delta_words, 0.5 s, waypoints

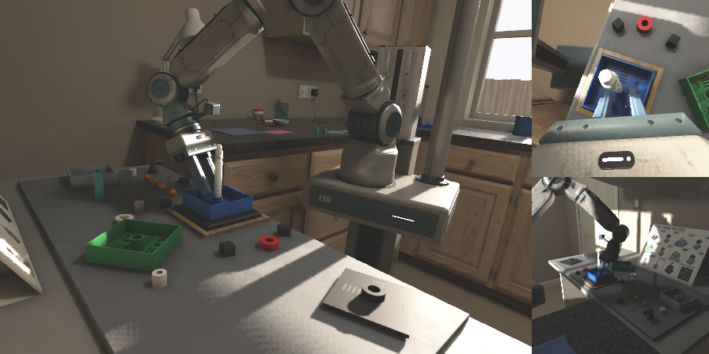R -105 217 692, 45 87 -20, -41 1 -91, 30. Camera 295, 2 26 97, 100 -7 0

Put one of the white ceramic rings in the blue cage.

R left 125 up 5 away 7 tipaway 6 cw 11 tipleft 12 open 4
